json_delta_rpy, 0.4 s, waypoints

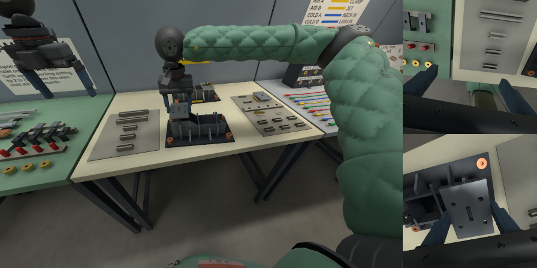R 601 4 114, 0 0 -100, 4 100 0, 70. L 572 312 213, 0 0 -100, -4 -100 0, 110. Camera 143 -10 389, 73 -12 -67, -16 -99 0

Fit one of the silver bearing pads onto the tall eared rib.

{"right": {"position": {"x": 0.4, "y": 0.5, "z": -0.8}, "rotation": {"roll": -0.1, "pitch": 0.0, "yaw": 0.0}, "grip": 0.54}, "left": {"position": {"x": 0.2, "y": -0.5, "z": 0.1}}}
